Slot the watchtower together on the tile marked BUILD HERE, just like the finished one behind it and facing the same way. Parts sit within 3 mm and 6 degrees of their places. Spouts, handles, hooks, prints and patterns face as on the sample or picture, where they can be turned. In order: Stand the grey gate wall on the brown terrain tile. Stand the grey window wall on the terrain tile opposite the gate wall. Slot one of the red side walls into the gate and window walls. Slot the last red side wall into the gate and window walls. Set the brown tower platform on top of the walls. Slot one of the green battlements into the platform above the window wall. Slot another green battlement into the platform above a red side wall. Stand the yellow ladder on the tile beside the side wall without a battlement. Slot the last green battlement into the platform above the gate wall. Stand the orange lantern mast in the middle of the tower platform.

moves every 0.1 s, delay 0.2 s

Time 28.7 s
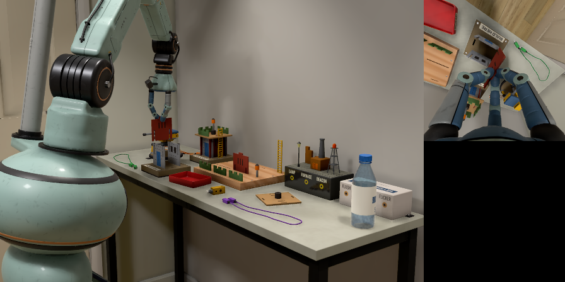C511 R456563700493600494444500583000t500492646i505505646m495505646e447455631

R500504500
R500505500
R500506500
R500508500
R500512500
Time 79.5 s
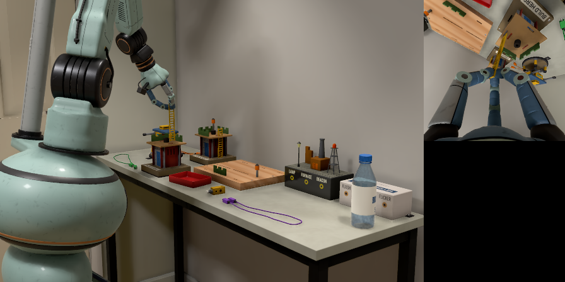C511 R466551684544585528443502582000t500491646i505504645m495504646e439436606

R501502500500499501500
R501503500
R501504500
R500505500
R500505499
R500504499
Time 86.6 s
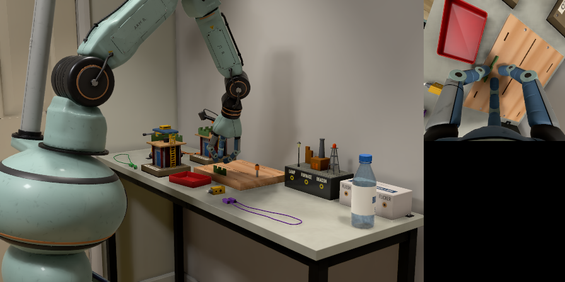C511 R505590659480594528582500557018t500482646i514509646m486509646e479460612

hold
R500503501
R501507501
R501511501
R500514500t500504500i497498500m504498500
R499514499
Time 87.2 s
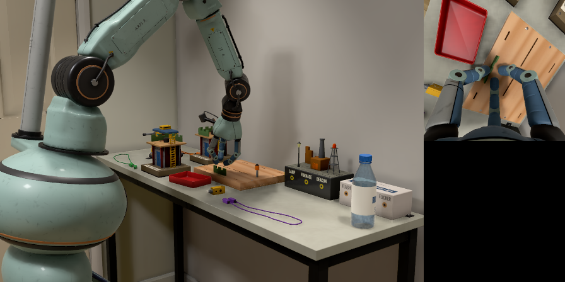C511 R506592659480594528582500557018t500482646i514509646m486509646e480461613

R499511499m504498500
R499506499t500504500i497498500m504497500
Rt500504500i497498500m504497500
Ri497498500m504497500
Rt500499500i496498500m500499500
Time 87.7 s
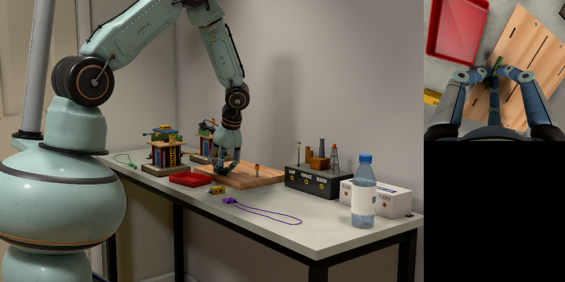C511 R505597659480594528582500557009t500488646i511506646m490506647e482464614

Rt500506497i493496496m508495495
Rt500518489i479488484m522487483
Rt500529481i470482471m533481469
Rt500530478i468481467m533480466
R500499500t500529479m533480466
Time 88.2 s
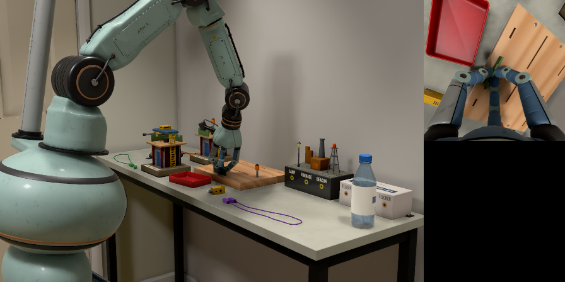C511 R505597659480594528582500557000t500490645i506504644m495504645e482464614

R500494500
R500486501
R497473502
R491462504
R480459510
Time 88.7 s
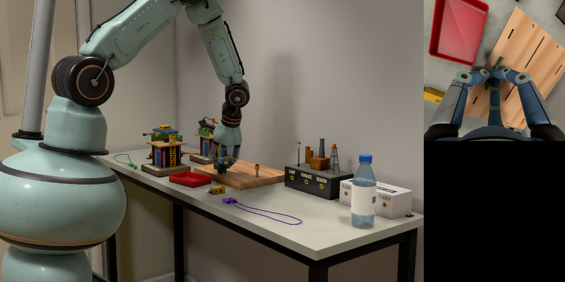C511 R505593659480594528582500557000t500491645i505504644m495504645e479460612

R470462516
R463471520
R457477523
R455481523
R454482524
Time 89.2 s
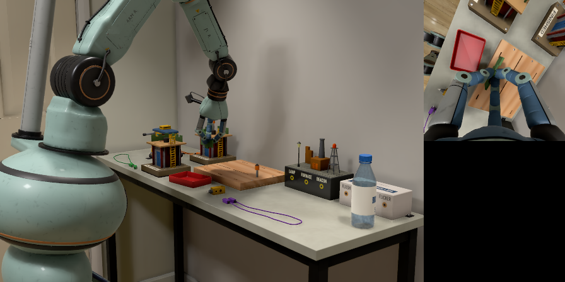C511 R491574666481594528582500557000t500491645i505504644m495504645e464447609

R455482524
R455482524
R454486524
R456493522
R465510518
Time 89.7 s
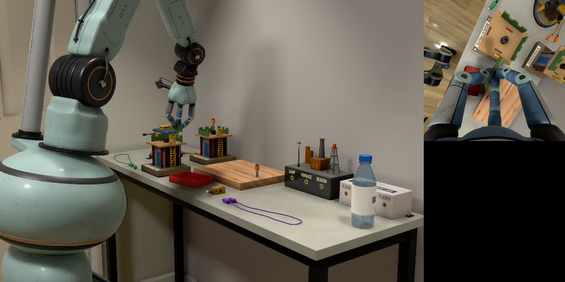C511 R466564680481594528582499557000t500491645i505504644m495504645e452442610

R476526512
R488527507
R497518503
R500508500
hold
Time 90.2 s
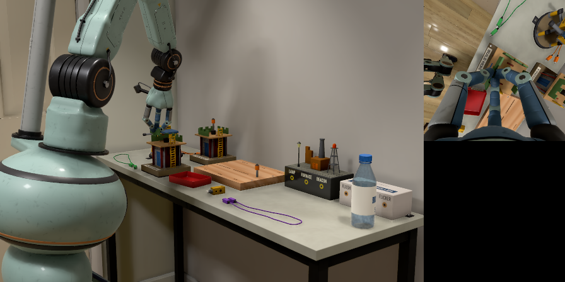C511 R452573687481594528582500557000t500491645i505504644m495504645e450446618

hold
hold
R500502500499500500500
R500504500498501499500
R500505500
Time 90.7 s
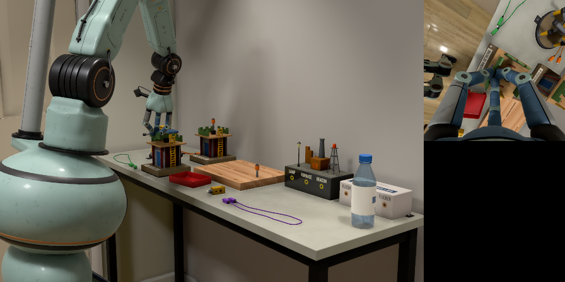C511 R452574687481594528582500557000t500491645i505504644m495504645e451446619

R500505500500500500500
R500505500
R500504500
R500504500
R500504500
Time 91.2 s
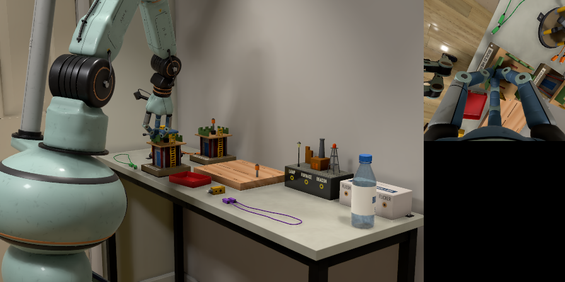C511 R452576687481595527582500557000t500491645i505504644m495504645e451448620

R501504501
R501504501
Ri469481469
hold
hold
